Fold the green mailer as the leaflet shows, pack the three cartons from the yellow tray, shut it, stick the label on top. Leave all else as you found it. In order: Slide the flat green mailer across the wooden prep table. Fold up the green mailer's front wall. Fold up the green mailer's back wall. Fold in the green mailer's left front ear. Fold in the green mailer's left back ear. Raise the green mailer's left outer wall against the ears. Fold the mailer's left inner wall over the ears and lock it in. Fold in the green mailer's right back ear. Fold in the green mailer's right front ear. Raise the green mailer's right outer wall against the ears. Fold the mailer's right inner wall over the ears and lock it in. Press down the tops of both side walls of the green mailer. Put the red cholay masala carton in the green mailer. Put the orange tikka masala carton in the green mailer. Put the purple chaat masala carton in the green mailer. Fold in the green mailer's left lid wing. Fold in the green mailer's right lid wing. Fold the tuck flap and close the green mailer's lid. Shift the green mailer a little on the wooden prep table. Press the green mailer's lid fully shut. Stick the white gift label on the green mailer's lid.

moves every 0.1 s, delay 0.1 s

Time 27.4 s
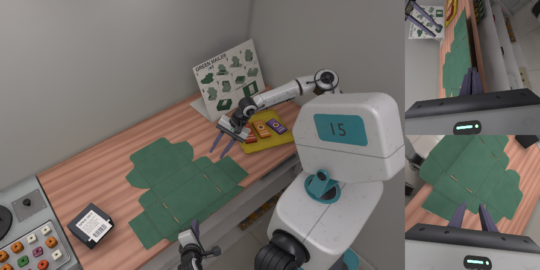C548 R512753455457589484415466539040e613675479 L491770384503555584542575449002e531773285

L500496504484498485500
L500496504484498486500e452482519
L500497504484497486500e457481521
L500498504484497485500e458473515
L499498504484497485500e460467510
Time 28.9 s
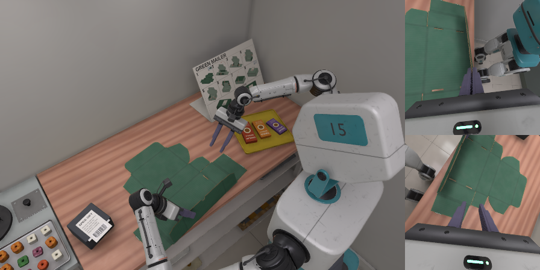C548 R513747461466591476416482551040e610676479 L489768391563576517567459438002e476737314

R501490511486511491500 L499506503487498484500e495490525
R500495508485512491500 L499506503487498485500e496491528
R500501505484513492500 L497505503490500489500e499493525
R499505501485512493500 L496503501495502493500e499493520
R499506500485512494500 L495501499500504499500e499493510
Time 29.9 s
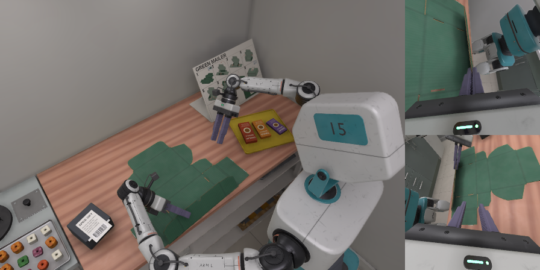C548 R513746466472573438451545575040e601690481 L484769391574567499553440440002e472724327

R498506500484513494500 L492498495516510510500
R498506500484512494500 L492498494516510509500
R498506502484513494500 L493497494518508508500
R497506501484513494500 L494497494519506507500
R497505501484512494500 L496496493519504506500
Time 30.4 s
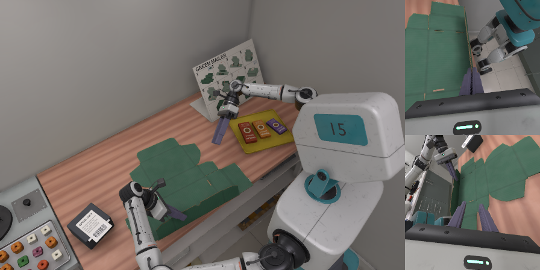C548 R512749467463555426477572565040e603700483 L480767388560580510549474417002e471720313

R498506502484512493500 L497495493519503504500
R498506502484513493500 L499494493519501503500
R498506502485513494500 L500493493520499503500
R498505502485513494500 L501494493520498502500
R498505503484513494500 L501494493519498501500
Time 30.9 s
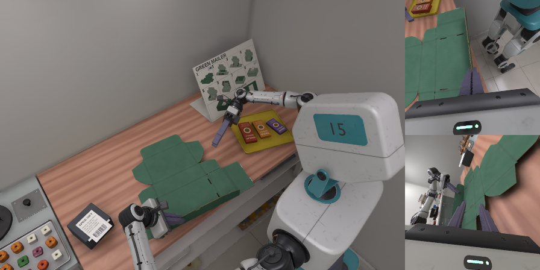C548 R511753467450537422501591542040e608708485 L478764384551577537546512412002e477718292

R498506503484513494500 L500494494515498500500
R498506503485512495500e511508503 L499495496511498498500
R498505503489509496500e507505502 L499496498506499497500
R499504502493506497500 L499497499502500497500
R500502501496503498500 L500499500501500498500
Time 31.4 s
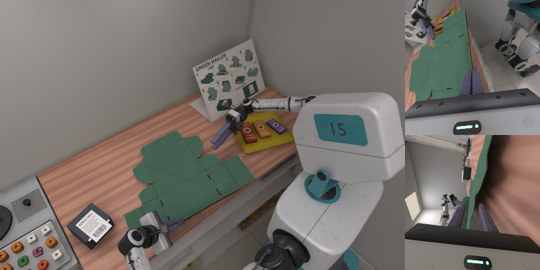C548 R509755469436522427518597514040e615713487 L478761381550565557549534420002e484715279

hold
L500500500
hold
R498500499
R493502492 L500500500500500500500
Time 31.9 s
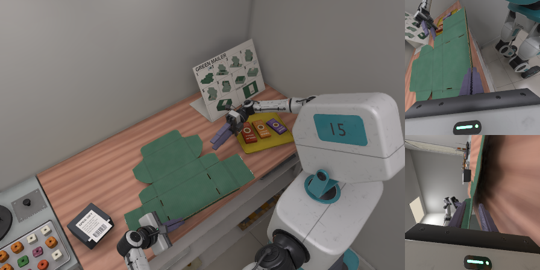C548 R509756469434521428520598510040e616714487 L478761381550564558549534420002e484715279

R487504484
R480506478 L500500500
R476508475
R475508473
R475508473
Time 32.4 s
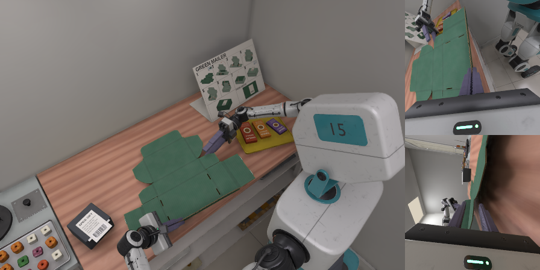C548 R500759458434521427520598510040e611716485 L478761381550565558549534420002e484715279

R475507474
R477507476e481504493
R483506482e486502494
R489503489e491501496
R495501495
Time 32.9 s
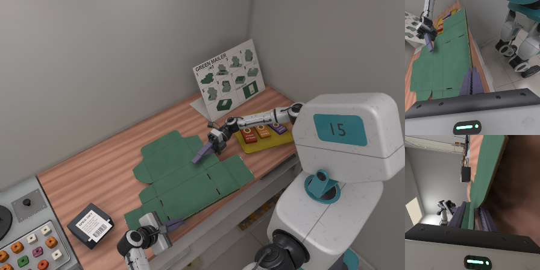C548 R488762446434521428520598510040e601719482 L478761381550565558549534420002e484715278

hold
R500500500
R500500500500501500460
hold
hold
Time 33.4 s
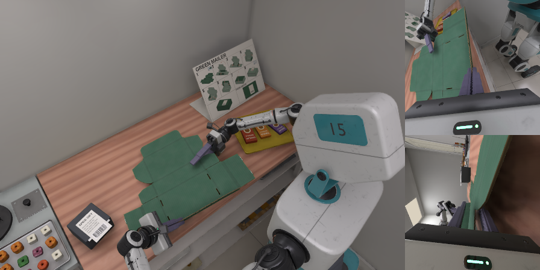C548 R487763445434521428520598510038e600719481 L478761381550565558549534420002e484715278

R500500500
hold
hold
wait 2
R500499500503499502500
R499497500507498503500
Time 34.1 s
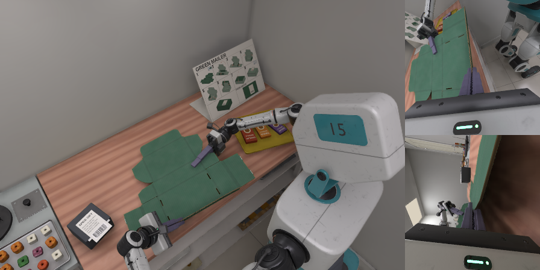C548 R487763445434520428520598510003e600719481 L478761381550564558549534420002e484715278

R499494499512497506500
R499494498516495508500
R500495499517494509500 L502500501500499500500
R500496499518493510500 L504501501500498501500
R501499500517492511500 L507502502499497502500
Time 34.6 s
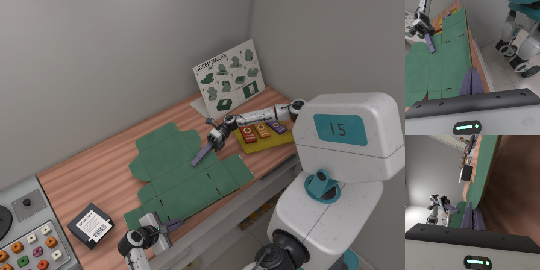C548 R487760444435529429506594532003e600714482 L478761381549565558550534420002e484714278

R501502500517491512500 L510502503498496502540
R501504501517491512500 L511502503498495502540
R501504500516491513500 L511502504498495502540
R502504500516491513500 L511503504499495502540
R504505501517491513500e501495500 L512504504499495502533
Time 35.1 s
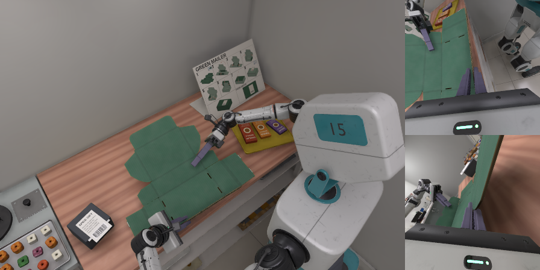C548 R487760445438534429481581555003e599715481 L483763383542569559554534423011e487712275

R504505500517492513500e502495501 L512504503498495503500
R504506499516492513500 L512504504498495503500
R505506499516492513500 L512504505498494503500
R504505500515493513500 L511504504498494502500
R504506501511493511500 L506504500499496500500
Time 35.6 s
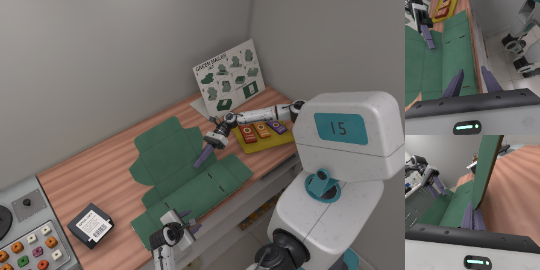C548 R489762444439536430450551570003e602716482 L490765386530573561561534428054e489709272

R503507502507493509500 L498505496500497497500
R502509503504494506500 L489506488502498493500
R501509503501495503500 L480506481504500489500
R501506503500496501500 L474503479505501488500
R500504502501497501500 L472500482506502488500
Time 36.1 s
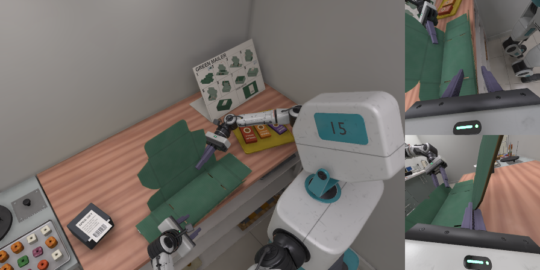C548 R491766446441532426435535567003e601722481 L487768381534569564567529432054e491707269

L476495496504502492500
L480491511502501496500
L487489522
L493489527
L501491528500500500500
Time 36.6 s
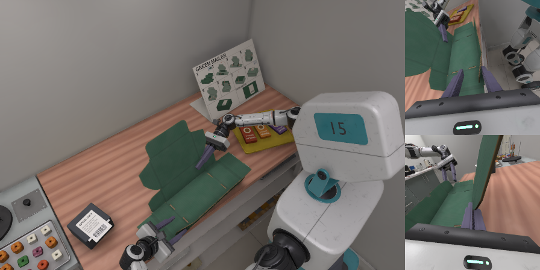C548 R491767447442532425433534566003e599723480 L475765381544560567569525432055e487712275

L508494527
R500500499 L514497522
L517499517
L514501512
L510501508
